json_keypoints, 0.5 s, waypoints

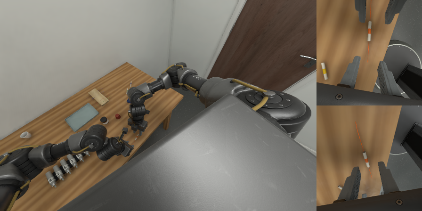R 371 -53 60, -15 24 -96, -85 -53 0, 34. L 330 26 63, 15 -29 -95, -92 -38 -3, 34. Base. Camera 109 -39 737, 45 -30 -84, -56 -83 0
{"right": {"points": [388.5, -82.6, 174.8, 393.4, -39.0, 59.9, 347.9, -67.7, 59.7]}, "left": {"points": [311.9, 60.2, 176.0, 304.9, 15.3, 61.7, 354.6, 35.8, 63.3]}, "base": [0.0, 0.0, 0.000]}

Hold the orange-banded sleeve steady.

{"right": {"points": [387.0, -65.1, 154.0, 391.4, -21.4, 39.1, 345.8, -49.9, 39.1]}, "left": {"points": [314.5, 51.0, 153.7, 310.1, 6.7, 39.0, 355.9, 34.7, 39.0]}}
